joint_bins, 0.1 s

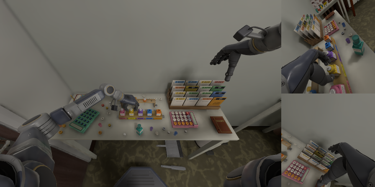R joints 68 92 -50 96 80 -96 24, 484 -343 434, 0 0 -100, 100 0 0, 96, tips 15 -12 123, 21 106 124, 4 106 125, -13 107 122, -28 104 102. L joints 38 61 -87 79 86 -59 -46, 501 65 96, 0 1 -100, -20 98 1, 35, tips 15 -22 124, 23 -72 126, 7 -72 125, -10 -41 66, -22 -39 59. Torso joints 634. Base. Head 0 48. Camera 113 -1 694, 67 0 -74, 0 -100 0

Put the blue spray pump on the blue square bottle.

128 128 128 128 128 128 128 255 128 128 128 128 128 128 128 128 128 128 128 128 128 128 128 132 117 132 142 91 125 172 93 128 128 128 128 128 128 128 128 128 128 128 128 128 128 128 127 128 128 128 128 128
